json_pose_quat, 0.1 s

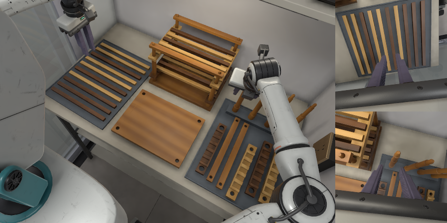R 665 -251 186, 42 5 -91, 12 -99 0, 45. L 540 340 189, 0 0 -100, -100 4 0, 25. Base. Camera 113 -236 846, 46 23 -86, 51 -86 4
{"right": {"position": [0.665, -0.251, 0.186], "rotation": [0.012, -0.974, -0.058, -0.217], "gripper": 0.045}, "left": {"position": [0.540, 0.340, 0.189], "rotation": [0.001, -0.693, 0.721, -0.001], "gripper": 0.025}, "base": [0.000, 0.000, 0.000]}

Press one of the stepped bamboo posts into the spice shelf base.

{"right": {"position": [0.675, -0.254, 0.185]}}
